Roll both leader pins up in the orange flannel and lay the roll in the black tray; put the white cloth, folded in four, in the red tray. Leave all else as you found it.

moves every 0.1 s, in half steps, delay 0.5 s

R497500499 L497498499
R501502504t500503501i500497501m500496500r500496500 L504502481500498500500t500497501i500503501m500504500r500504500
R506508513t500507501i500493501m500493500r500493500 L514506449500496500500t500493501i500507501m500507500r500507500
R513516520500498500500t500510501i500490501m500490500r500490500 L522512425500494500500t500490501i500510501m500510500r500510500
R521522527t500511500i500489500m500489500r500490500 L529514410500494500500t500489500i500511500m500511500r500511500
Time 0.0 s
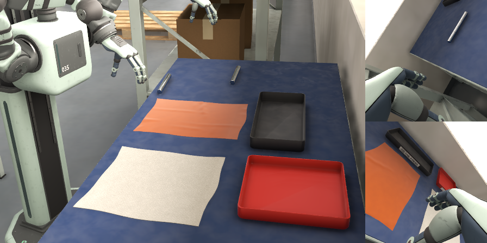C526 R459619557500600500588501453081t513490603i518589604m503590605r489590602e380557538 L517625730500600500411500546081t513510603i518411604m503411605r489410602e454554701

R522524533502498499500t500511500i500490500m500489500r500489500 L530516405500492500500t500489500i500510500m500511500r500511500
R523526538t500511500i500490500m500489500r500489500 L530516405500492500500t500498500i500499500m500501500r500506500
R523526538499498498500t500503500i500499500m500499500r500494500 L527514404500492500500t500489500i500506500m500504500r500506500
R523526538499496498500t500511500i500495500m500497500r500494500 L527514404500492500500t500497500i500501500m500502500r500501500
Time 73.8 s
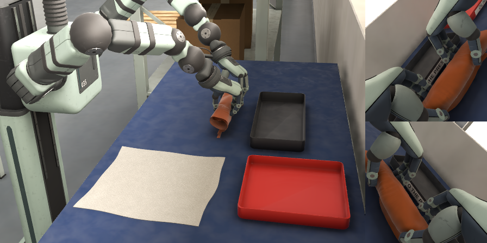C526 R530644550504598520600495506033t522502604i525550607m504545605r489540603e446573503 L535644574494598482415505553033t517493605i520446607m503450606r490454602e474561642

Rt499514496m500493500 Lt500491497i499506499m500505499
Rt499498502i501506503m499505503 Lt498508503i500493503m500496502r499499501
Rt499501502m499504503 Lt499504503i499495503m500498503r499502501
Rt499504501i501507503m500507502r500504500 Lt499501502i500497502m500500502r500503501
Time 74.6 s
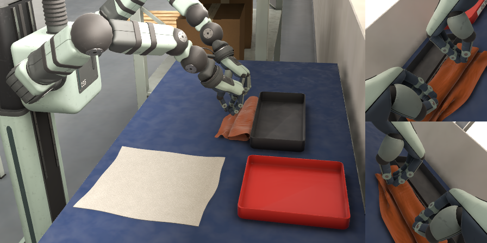C526 R530643550504598520600495507000t513525604i517537604m503538605r489538602e447574504 L535643573495598481416505553004t513473603i518457605m503456604r489455602e475562642

R447524471484488508500t500492499i500512500m500511500r500512501 L458526478520512501500t500510500i500486500m500488500r500491500
R445530469483486511500t500489500i500514500m500511500 L458530478520514501500t500509500m500491500r500492500
R463536481488490508500m500508500r500509500 L472536487513510501500r500494500
R486540493 L488540496
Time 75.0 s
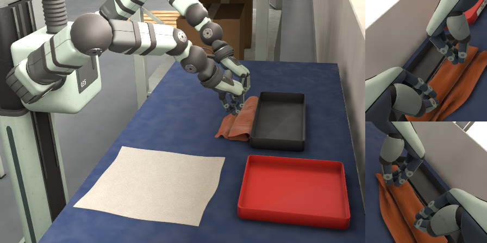C526 R529644550503598519600495508000t513531605i518541605m504543605r489543602e447574504 L535644573494598482416505554001t513470604i518457605m503456605r489455602e475562642

R496528501498500501500 L496528501
hold
hold
hold
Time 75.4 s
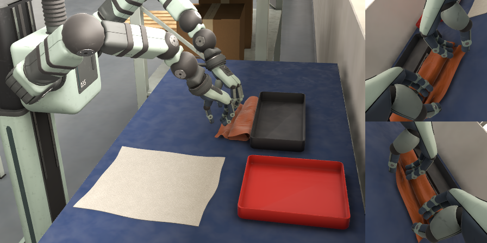C526 R518650543495600507598504517021t513522604i518556605m504556605r489555602e443573500 L527650569492600496421496561025t513479604i518442606m503442605r489443602e473561634

hold
L501500502
R500502500 L501502502
R498506501 L498504501
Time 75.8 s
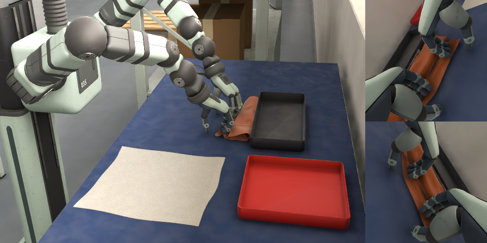C526 R517655543494600506598505517028t513519605i518559605m504559605r489560602e444574500 L526655569492600497421496562028t513481604i518441606m503440605r489440602e475563631

R497508502 L496506501
R497508502 L496510501
R497510502 L497512502
R497512502 Li500499500
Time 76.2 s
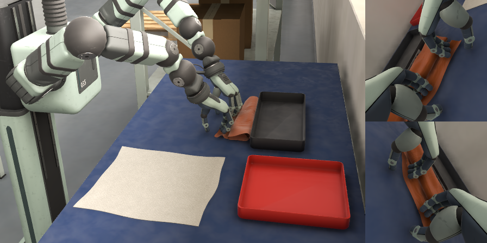C526 R517655543494600506598505517028t513519605i518559605m504559605r489560602e444574500 L526655569492600497421496562028t513481604i518441606m503440605r489440602e475563631

Rm500501501 Lm500499501
Rm500501502
Li500498500m500499502
Ri500501501m500502502
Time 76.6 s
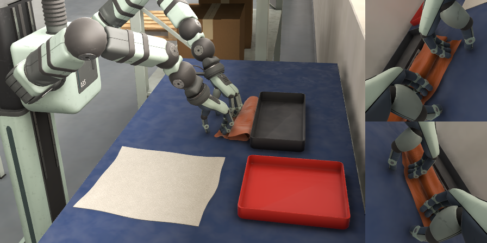C526 R518656543495600506598504517028t513519605i518559605m503559604r489560602e445575500 L526655568493600496421497561027t513481604i518441606m503441604r489440602e475564631

hold
R491512501i500502501m500503503 L491512504502500503500m500498502
R482512505 L480512506
R471512507 L471512507
R463512510m501501502 L465512509i500501500
R462512511m502497501 L461512510
R462512511i500499499m502493500 L459512511m502507500
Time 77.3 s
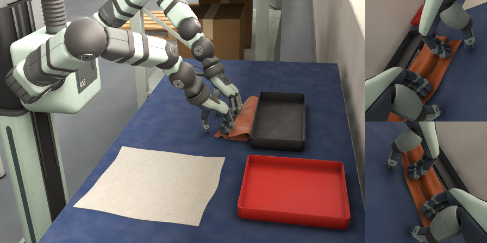C526 R518656543496600506598503517027t513519605i517559605m503559604r489560602e445575500 L526656568493600496421497562028t513481604i518440605m503441605r489440602e476564631

R462512511m503489499 L461512510m502510500
R462512511m502486498 L462512509m502513499
R467512508m502484497 L464512507m502517498
R476512504m502482496 L473512506m502519497
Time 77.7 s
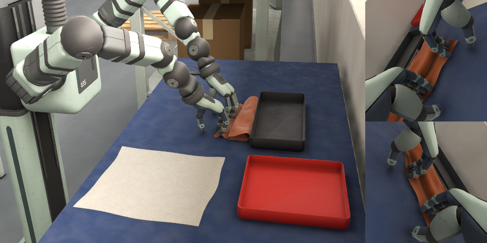C526 R514655544497600506599502517033t513519605i517560606m502568607r489560602e443574498 L523655570495600496421498561032t513481604i518440605m502433606r489440602e474562632

Rm501481496 Lm502520496
Rm501483496 Lm501521495
Rm500488497 Lm501520494
R491502501t500498500i500502500m500492497r500502500 L492504503t500502500i500498500m500508497r500498500
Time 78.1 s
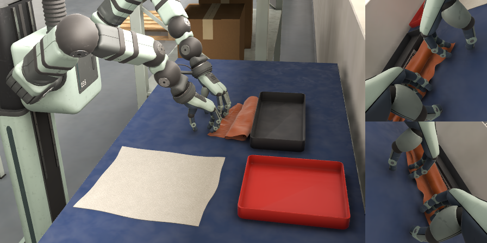C526 R508655546497600506599502517033t513519605i517559605m503570607r489560602e440572497 L517655571495600496421499561034t513481604i518441605m502429608r489440602e472559633

R488486501t500495500i500506501m500498499r500505500 L492488503t500505500i500494500m500490501r500494500
R491464501t500491500i500509500m499510501r500509500 L492470503t500509500i500490500m499481503r500491500
R499452503t500489500i500511500m499514502r500510500 L496456505t500511500i500489500m499482503r500489500
R509454506t500488500i500511500m499518502r500511500 L503456505t500512500i500489500m499482501r500489500
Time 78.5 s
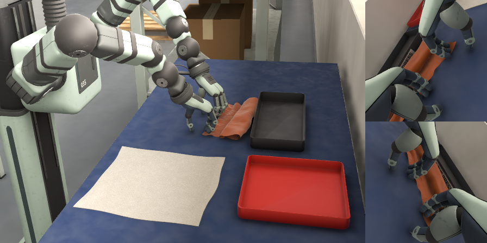C526 R507656546496600506598503517027t513519605i517559605m505558605r489560602e440572497 L515656571493600496421497561025t513481604i518440605m504447604r489440602e471559633

R524464508499500498500t500488500i500511500m499517501r500511500 L517462508501500497500t500512500i500490500m500485500r500489500
R538474506499500496500t500488500i500511500m500517500r500511500 L530470509499500496500t500512500i500490500m500486500r500489500
R545480506499500496500t500491500i500509500m500512500r500509500 L536480510499500496500i500492500m500490500r500492500
R543482507499500496500 L538484510499500496500
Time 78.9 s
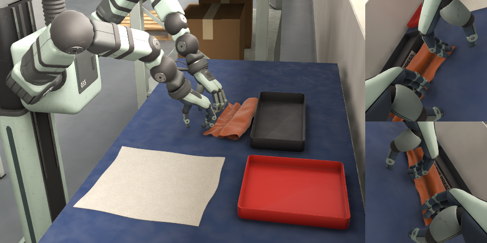C526 R505650546494600506598505518041t512511605i517568605m504561604r489568602e437569498 L514650572492600497421496562043t512489604i518431605m504436605r489431602e468556635

R542484508498500494500m500503500 L538486510498500497500
R538486506 L533486509498500497500
R522492504 L519492507
hold
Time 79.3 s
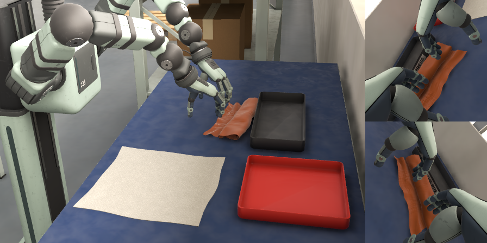C526 R513643547496600506598503517072t512497605i518582606m503581605r489582602e439567501 L520644573494600497421498562072t512503604i518418606m504419605r489418602e467555637

hold
hold
hold
R485508503500506500500 L495508511501502502500
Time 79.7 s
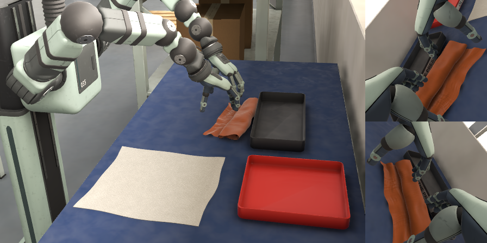C526 R521641548499600505598500517076t512495605i518584606m503583605r489584602e442567505 L527641575496600496421500561076t512505604i518416606m503416605r489416602e468556639

R469518504499514503500 L491520523501504504500
R456526506502520506500 L490528531502506506500
R450532505501522509500e503502498 L490532531502506506500
R459532504500518507500e507506500 L491534523501504504500
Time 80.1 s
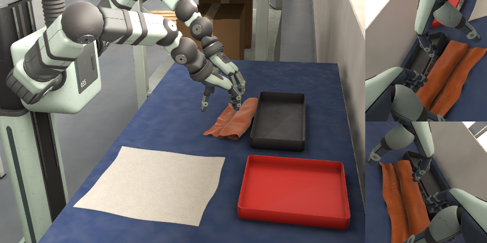C526 R521641548499600505598500517076t512495605i518584606m503583605r489584602e443567505 L527641575496600496421500562076t512505604i518416606m503416605r489416602e469556639

R473532504501512504500 L495532513499502503500
R487532502 L497528507
R494530499500502500500 L498524501
R497518499 L497512499
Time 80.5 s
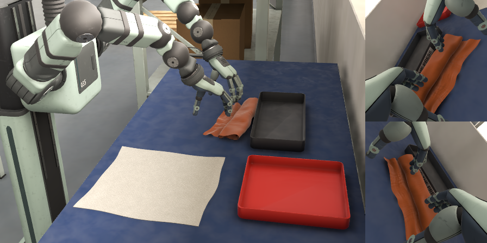C526 R514645549496600506600503506076t512495605i518584606m503583605r489584602e442567505 L526646580493600497423497564076t512505604i518416606m503416605r489416602e470557641

L497502499
hold
hold
R498500501
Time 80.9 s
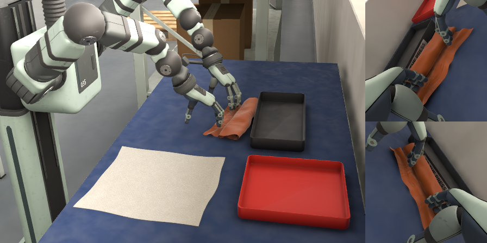C526 R509653550494600507600506498076t512495605i518584606m503583605r489584602e444569505 L525653582491600497424495565076t512505604i518416606m503416605r489416602e474560643

L498500501
R498504501 L498506501
R497510502 L498510501
R497512502 L497512499
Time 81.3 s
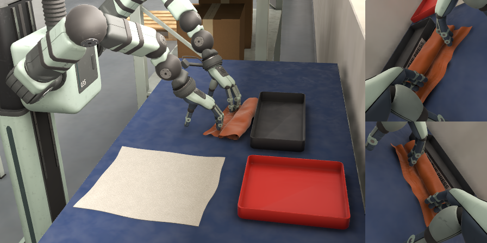C526 R509654550494600507600506498076t512495605i518584606m503583605r489584602e444569505 L525654582491600497424495565076t512505604i518416606m503416605r489416602e474560643

R496514501 L496514501
R497516502 L496516501
hold
hold
R497514499
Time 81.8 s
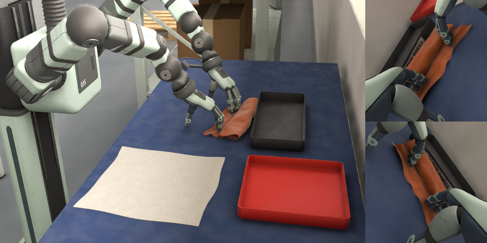C526 R509655550495600507600506498076t512495605i518584606m503583605r489584602e445570505 L525655582491600497424496565076t512505604i518416606m503417605r489416602e474561642

Rm501500502 Lm501499502
hold
hold
R491514501m502501502 L486514505
R485514503 L476514507
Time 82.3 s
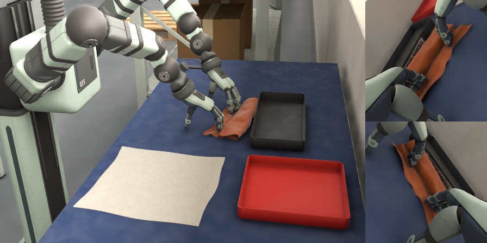C526 R509656550497600507600504498076t512495605i518584606m503583604r489584602e445570506 L525656582493600496424498565076t512505604i518416606m503417604r489416602e475561642

R483514504 L471514507
R482514505m502498502 L468512507m503505502
R480514506m502495502 L466512506m504510503
R478512507 L466512506m505514503
R478512507m503489503 L464512507m505518503
R478512507m503485503 L462512509m505521503
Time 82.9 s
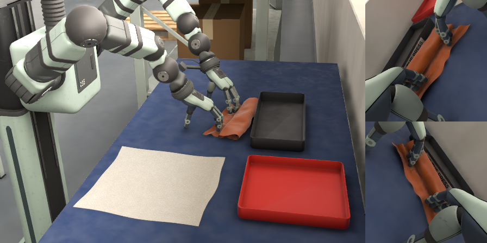C526 R508655550497600506600503498078t512495605i518584606m503587605r489584602e445569505 L523656583494600496424498565079t512505604i518416606m501410604r489416602e474560643

R476512507i500499500m503482503 L463512510i500501500m505524503
R476512507m503480503 L463512510m504526502
Rm503477503 Lm503527501
R486512505m502475503 L482512505m502529501
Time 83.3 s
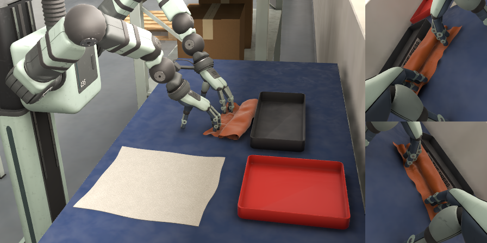C526 R506656550497600506600503497081t512495605i518584606m502594604r489584602e444569505 L519656584494600495424499564081t512505604i518416605m501403604r489416602e472559644

Rm502473502 Lm501529500
Rm502471501 Lm501529500
Rm502469500 Lm500529500
Rm501469499
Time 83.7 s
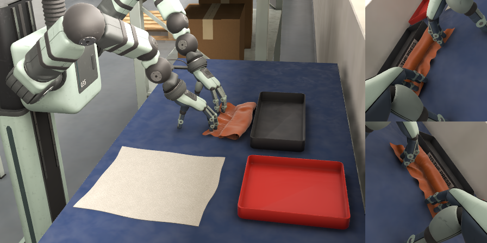C526 R504656551498600507600503497081t512495605i517583606m503596604r489584602e443568505 L513656585494600495424499565081t512505604i518417605m504406604r489416602e470557645

Rm501470499 Lm500526499
R487514502m500472499 Lm500525499
hold
Ri500501500 Li500499500
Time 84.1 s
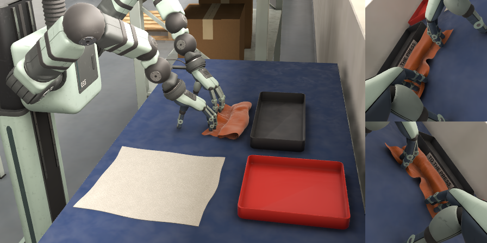C526 R504656551498600507600502498081t512495605i517583606m504593604r489584602e443568505 L513656585494600495424499565077t512505604i518417605m505412604r489416602e470556645

Lm499523499
R484514501m499480499 L485514510m499522499
R479516502 L476516511
R476516504m499481500 L470516513m500521500
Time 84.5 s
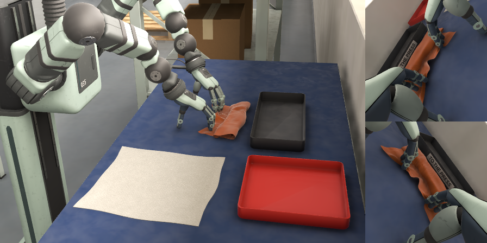C526 R504656551498600507600503498075t512495605i518583606m505581605r489584602e443568505 L513655585494600495424499565075t512505604i518417605m505418605r489416602e470556645

R472516505 L464514515m500521500
R472516505i500499500m500482500 L466514514
Rm500481500 L473516511m501522500
Rm500481500 L481516508
R486516500
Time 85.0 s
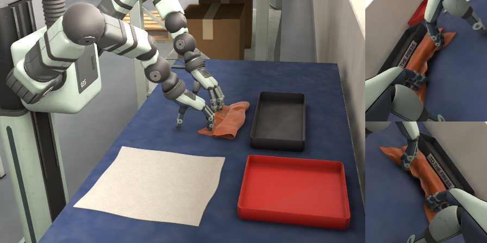C526 R503656552498600507600502498075t512495605i518584606m504581605r489584602e443568505 L512655585495600495424499565075t512505604i518416605m503418605r489416602e469556646

Rm500482500 Lm502522499
R486512500t500498500i500502500m500484501r500502500 L486512507506502508500t500502500i500498500m502520500r500497500
R486494500 L487494506
R490474500m501485501 L489474505r500498500
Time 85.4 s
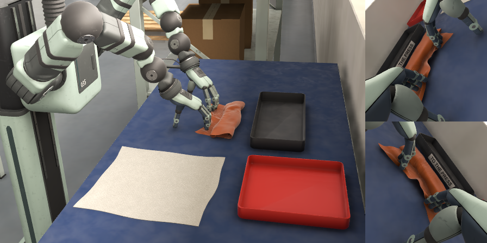C526 R501655552498600507600502498075t512495605i518583606m503582605r489584602e442567505 L508655586495600495424499565076t512505604i518416605m502416606r489416602e468555647

R500458500m501493500 L499456498m501511499
R516452499499498503500m500512500 L516450492m500495500
R541462496500494500500m500516499 L540462480m499485500
R562474495499488498500m500514499 L559476472502500499500m499482500
R574484491499486498500m500507499 L569484466501500497500m499487499
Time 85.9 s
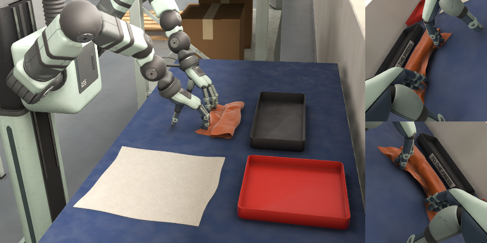C526 R499653552495600507600505498072t512493604i518585606m503569606r489586602e441566505 L507653587492600497425496566071t512507604i518414605m504432606r489414602e466553647

R574488491499486496500 L569488466499500496500m500493499
R563490493499486496500 L557490471
R548492496499490498500 L546492479501502497500
R525494498 L524494489
